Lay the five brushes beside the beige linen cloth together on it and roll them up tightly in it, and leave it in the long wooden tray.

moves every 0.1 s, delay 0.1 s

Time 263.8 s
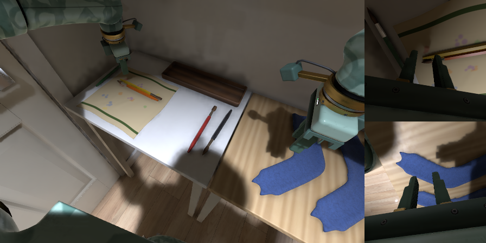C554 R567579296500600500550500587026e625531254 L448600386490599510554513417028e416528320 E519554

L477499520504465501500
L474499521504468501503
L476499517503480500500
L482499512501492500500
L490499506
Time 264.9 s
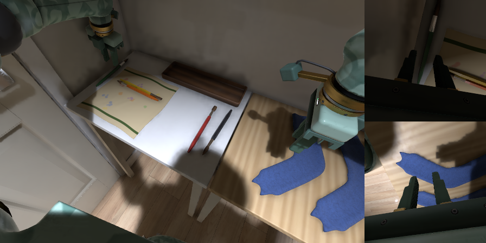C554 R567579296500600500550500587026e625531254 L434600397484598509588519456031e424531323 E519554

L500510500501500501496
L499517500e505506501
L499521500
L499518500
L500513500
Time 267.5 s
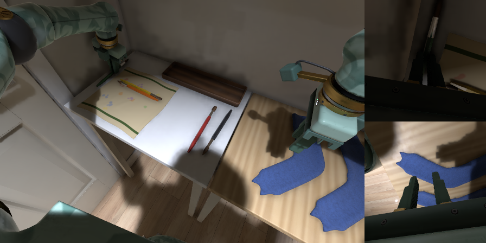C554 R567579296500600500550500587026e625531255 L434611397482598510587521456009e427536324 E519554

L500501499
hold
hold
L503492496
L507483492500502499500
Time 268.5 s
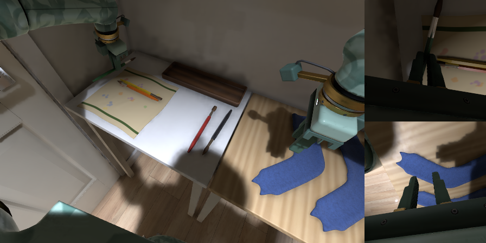C554 R567579296500600500550500587026e625531255 L443601387488599511564517425009e414527320 E519554

L518499474494541499500
L518499474494540499500
L519500474494540499500
L519500473494541499500
L518501473495540498500
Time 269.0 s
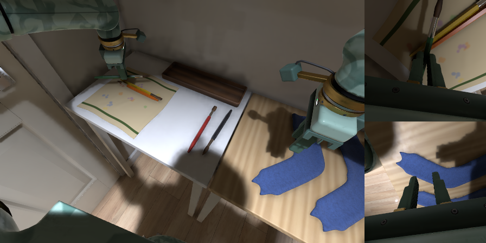C554 R567579296500600500550500587026e625531255 L452601374496600507502507400009e409528317 E519554

L515509476495535498500
L513518481496528499500e501507501
L508521489497517500500
L503519496499506500500
L500511499
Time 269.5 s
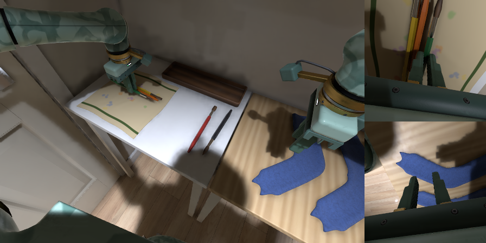C554 R567579295500600500550500587026e625531254 L460608363500600500447500415009e409532317 E519554

L499504499500499500508
hold
L500499500500500500500
hold
hold
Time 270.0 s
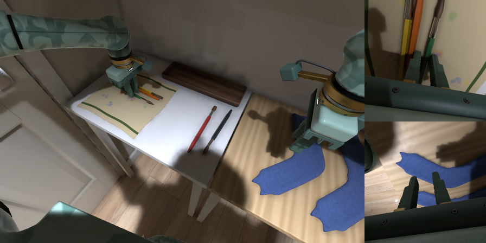C554 R567579296500600500550500587026e625531254 L460610363500600500447500415017e409533317 E519554

hold
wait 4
L500493500
L500486499
L501482499500499500500
L505482496500496500500
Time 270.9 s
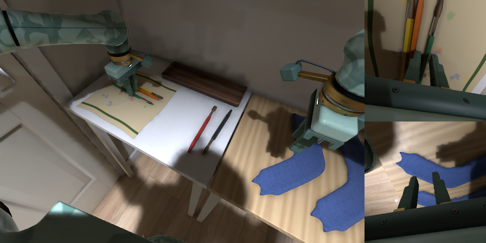C554 R567579296500600500550500587026e625531255 L460605363500600500448500415017e408531317 E519554

L520486488500485500500
L536491478500474500509
L546495473499467500500
L549497471499464500510e530485512
L549499471499463500500e535485512
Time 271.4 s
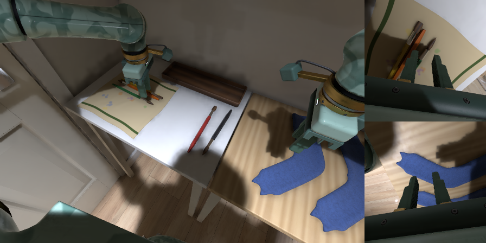C554 R567579296500600500550500587026e625531255 L479601352500600500493500400036e418525321 E519554

L549499471500463500509e536485510
L549499470500463499500e541486509
L549499470499463499510e542484506
L549498470499463499500e547486504
L549498471499463500509
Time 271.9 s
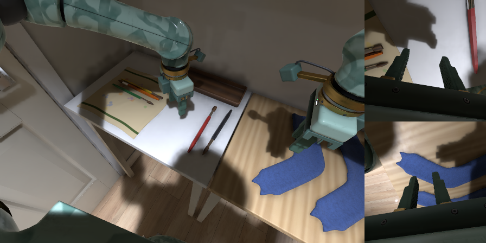C554 R567579296500600500550500587026e625531255 L503601339500600500553500415055e436519325 E519554

L548498472500464500500
L544499474500467499513
L533499480500475499500
L521499487500484499500
L510499493499492499500
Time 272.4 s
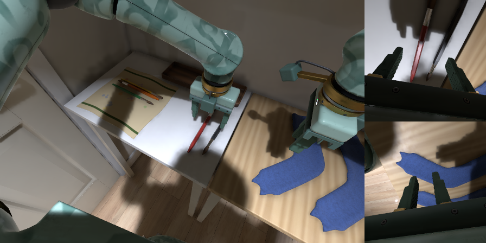C554 R567579296500600500550500587026e625531255 L526600325499600500591501459077e462512323 E519554

hold
L500500500
hold
L500500500501500500497
L500505500501500500496
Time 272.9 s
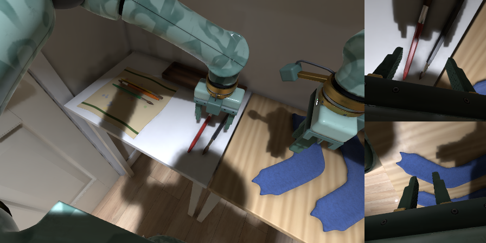C554 R567579296500600500550500587026e625531255 L527600325500600500592500461074e463512322 E519554

L500511500500500500497
L499518500
L499522499
L500519499
L500513500
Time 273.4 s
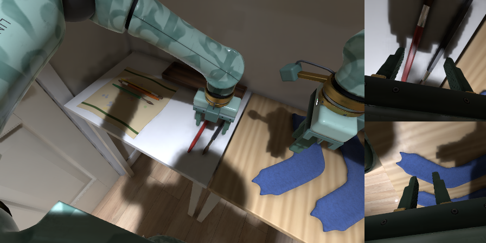C554 R567579296500600500550500587026e625531254 L527610325500600500592500461071e465518323 E519554

L500507500
hold
hold
L499499499500499500497
hold
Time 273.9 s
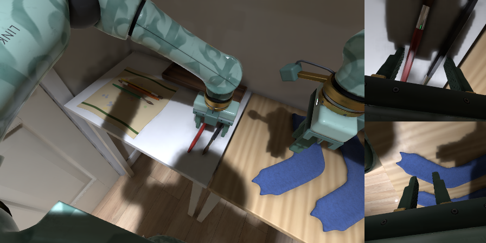C554 R567579296500600500550500587026e625531255 L527612325500600500592500461068e465519324 E519554

L500499500500500500497
hold
L500500500500500500497
hold
L499500499500500500497
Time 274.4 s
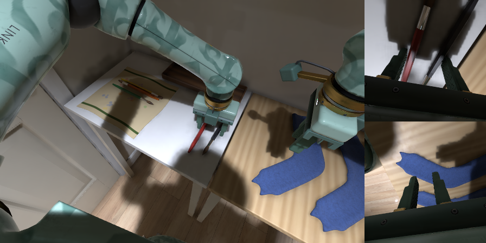C554 R567579296500600500550500587026e625531255 L527612325500600500592500462062e465519324 E519554

hold
L500499500500500500497
L500499500
L500499499500500500497
hold
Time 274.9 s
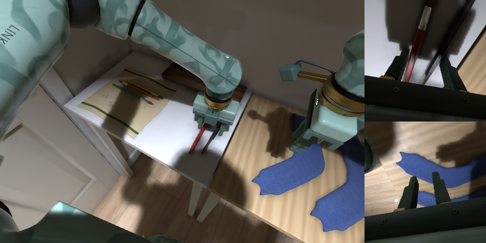C554 R567579296500600500550500587026e625531255 L527612325500600500592500461053e465519324 E519554

L500500500500500500497
L500500500
L500499499500500500497
L500499499
L500499500501500500497
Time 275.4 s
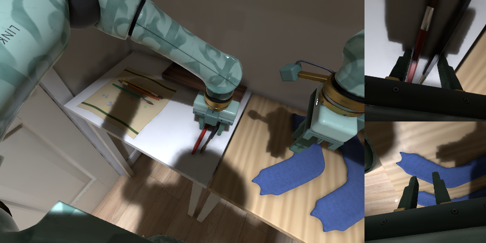C554 R567579296500600500550500587026e625531255 L527612325500600500592500461047e465519324 E519554

L499500500
L499500499500500500497
hold
L500499500500500500497
hold
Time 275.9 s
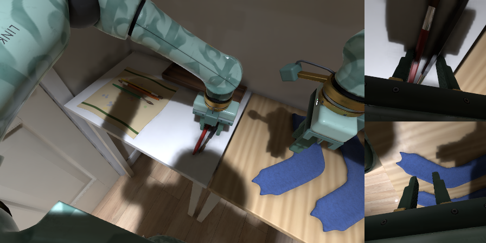C554 R567579296500600500550500587026e625531255 L527612325500600500592500461038e465519324 E519554

L500499500500500500497
hold
L500500499500500500497
hold
L500500499500500500497
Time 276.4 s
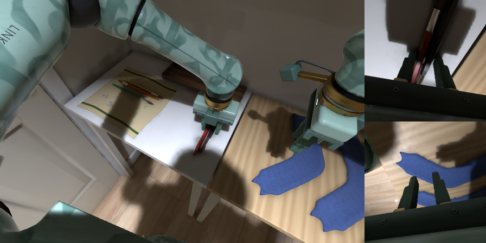C554 R567579296500600500550500587026e625531255 L527612325500600500592500461032e465519324 E519554

L500499500
L500499500500500500497
hold
L499500499500500500497
hold
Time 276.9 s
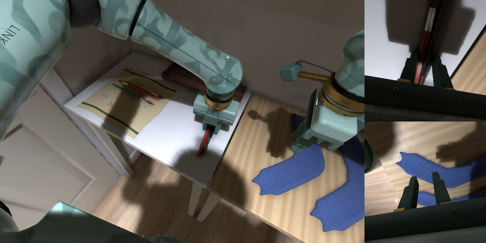C554 R567579296500600500550500587026e625531255 L527612325500600500592500461024e465519324 E519554

L500499500500500500497
L500499500
hold
hold
hold
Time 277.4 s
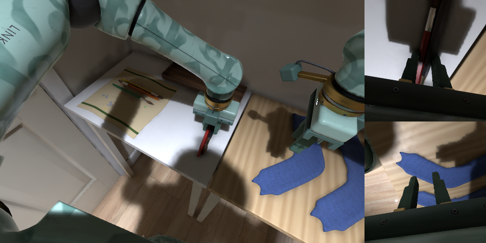C554 R567579296500600500550500587026e625531255 L527612325500600500592500461024e465519324 E519554

hold
hold
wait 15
L495490502
L489481505500502500500
L478475510500509499500
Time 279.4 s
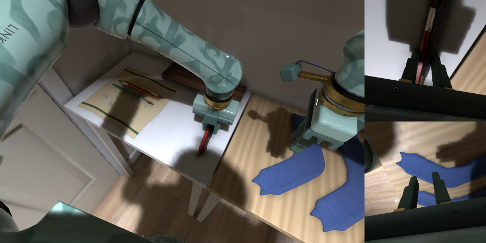C554 R567579296500600500550500587026e625531254 L526610326500600500592500461024e464518324 E519554

L465475515499518499500
L454484521499528500500e450499503
L448495524498537500500e447508501
L446500524498541500500
L445500524498541500500
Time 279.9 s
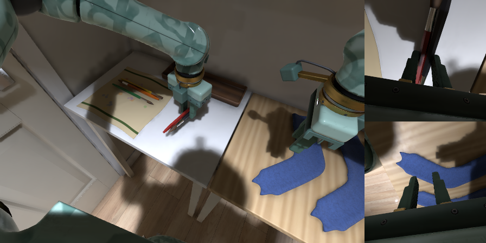C554 R567579296500600500550500587026e625531254 L506601335501600498569498428024e441516325 E519554

L445501524498541500500
L444501525498542500500
L445500524499541500500
L445500524499541500500
L445502524498541500500
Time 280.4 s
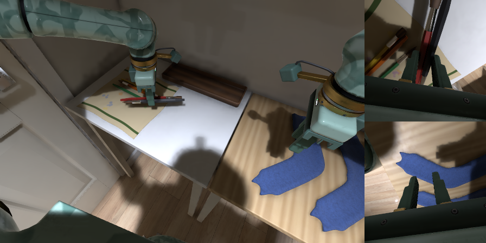C554 R567579296500600500550500587026e625531254 L474601349498600494491494401024e412527318 E519554

L450507522498537500500e477510488
L467517514499524500500
L487524507500511500500
L500519506
L505510508
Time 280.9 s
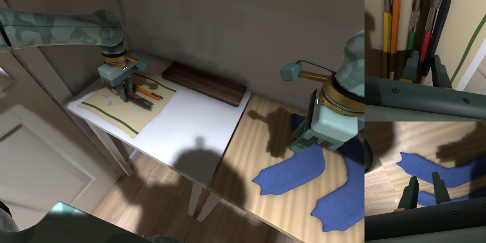C554 R567579296500600500550500587026e625531254 L456609357496600492447491416024e407533316 E519554

L507503510
L507499509
L503494505502500500500
L501489501503500499500
L501487502503500498500
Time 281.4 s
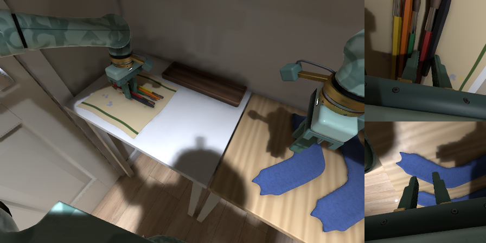C554 R567579296500600500550500587026e625531254 L458609361496600493447492416024e410532317 E519554

L504488506503500498500
L508492511504500498500
L510497516504500498500
L509501514
L507504510501500499500
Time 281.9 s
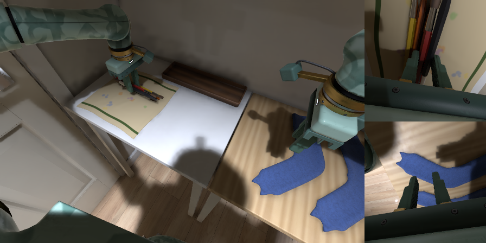C554 R567579296500600500550500587026e625531255 L462605367499600499447499415024e412532319 E519554

L504506505
L501506501
L499504500
L500501500500500500507
hold
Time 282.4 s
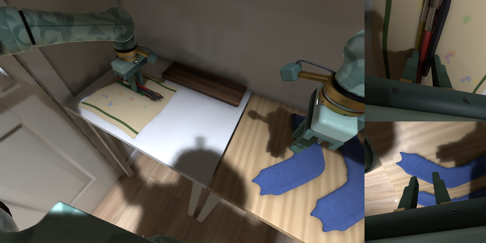C554 R567579296500600500550500587026e625531255 L463608369500600500447500415024e414534320 E519554

hold
hold
L499500499
hold
hold
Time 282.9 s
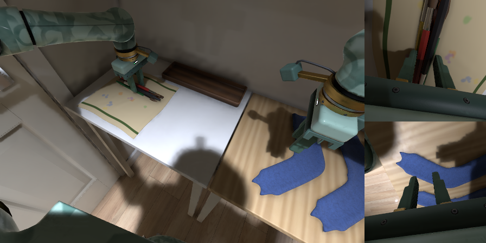C554 R567579296500600500550500587026e625531254 L463608369500600500447500415031e414534320 E519554

hold
L504492497500499500500
L509486494500498500503
L522488485e507489503
L535495476500500500532
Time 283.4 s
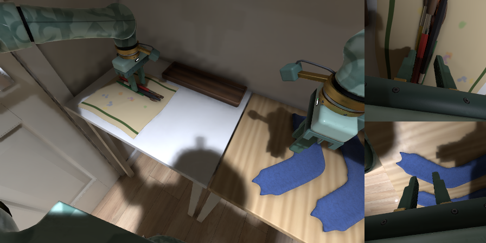C554 R567579296500600500550500587026e625531255 L466605367500600500449500414034e414532320 E519554

L541499472
L540502472500500500535
L530509479
L519516487499500500514
L509517494
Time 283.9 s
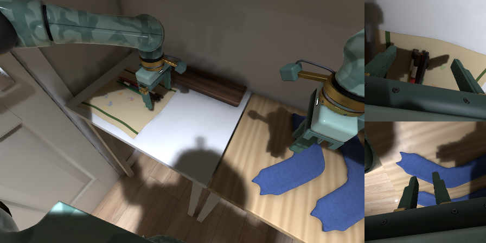C554 R567579296500600500550500587026e625531255 L486608354500600500448500414110e424531324 E519554

L502514498
L499508499
hold
hold
hold
L506501495
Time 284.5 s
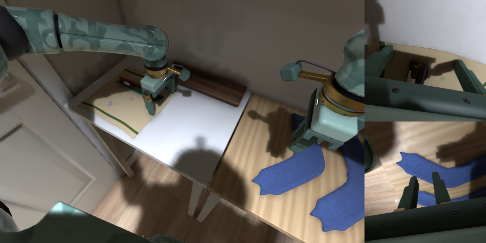C554 R567579296500600500550500587026e625531255 L486611354500600500448499414110e425533324 E519554

L513502489
L520502485
L525502482e517496504
L527502480
L528502480
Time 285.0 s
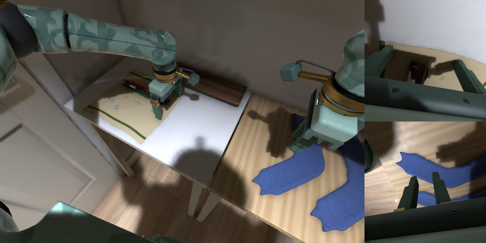C554 R567579296500600500550500587026e625531255 L496611347500600500448500414110e433532326 E519554

L531502479500499499500
L533502478
L535502477
L537502477
L536502477
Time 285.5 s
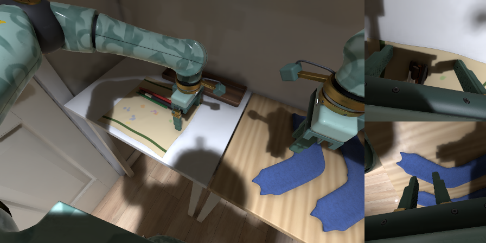C554 R567579296500600500550500587026e625531255 L513611337500600500449500414110e448532327 E519554

L535502478
L529502482
L521502487
L511502493
hold
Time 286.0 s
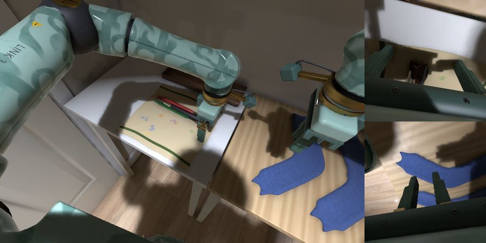C554 R567579296500600500550500587026e625531255 L528611328500600500449500414110e460532326 E519554

hold
hold
L499492500
L497482501
L491475508
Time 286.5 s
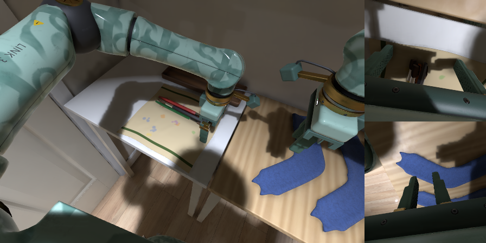C554 R567579295500600500550500587026e625531254 L527608328500600500449500414110e459530326 E519554

R499500500 L484476517500500501494
R496503507 L475484530
R492506515 L468495539499500501484e474499501
R487511527499500501500 L464500544e475503501
R483515535 L464500544499499500485e476504500
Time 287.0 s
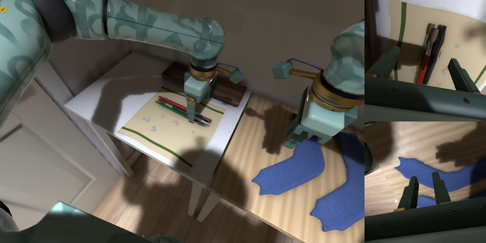C554 R564582302500600499550501587026e621532260 L514601345499600499449499414088e447527327 E519554

R481518539499500501500 L464500543499499501500
R480518541 L464499543499500501484
R479519541500501501500 L464499543
R479518541500501501500 L466499541500500500477
R478517541500500501500 L472500533500500501500
